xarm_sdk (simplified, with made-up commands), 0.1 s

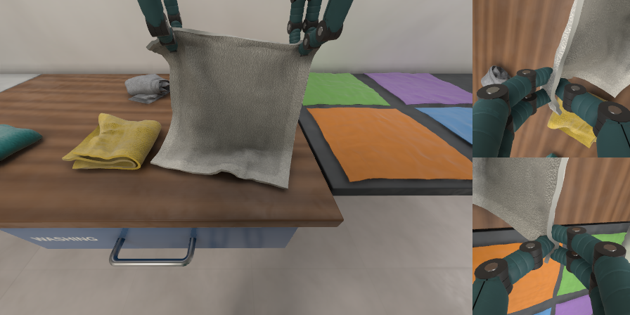R 475 -98 983, 42 0 -91, 89 18 41, 0, tips 0 -6 146, 12 5 147, -12 5 147. L 480 95 989, 44 1 -90, -88 -17 -44, 0, tips 0 9 147, 12 -5 147, -12 -5 148. Base. Head 0 45. Camera 189 0 1033, 71 0 -71, 0 -100 0
right.set_servo_cartesian([475.4, -98.4, 982.5, 155.4, 4.3, 99.3])
right.set_gripper_position(0)
right.move_thumb(0.0, -6.3, 146.3)
right.move_index(11.5, 5.3, 147.3)
right.move_middle(-11.5, 4.8, 147.5)
left.set_servo_cartesian([479.9, 95.3, 988.5, -154.0, -3.9, -80.8])
left.set_gripper_position(0)
left.move_thumb(0.0, 9.4, 146.6)
left.move_index(11.5, -4.8, 147.2)
left.move_middle(-11.5, -4.5, 147.7)
base.move(0.0, 0.0, 0.0)
head.move(0.1, 45.0)

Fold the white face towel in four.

right.set_servo_cartesian([500.2, -100.3, 965.4, 156.4, 4.1, 99.4])
right.move_thumb(0.0, 12.8, 136.6)
right.move_index(11.5, -9.8, 140.0)
right.move_middle(-11.5, -10.4, 139.9)
left.set_servo_cartesian([504.7, 94.4, 971.5, -155.0, -3.7, -80.7])
left.move_thumb(0.0, -10.1, 136.9)
left.move_index(11.5, 9.1, 140.3)
left.move_middle(-11.5, 10.7, 140.2)
base.move(0.1, 0.1, 0.0)
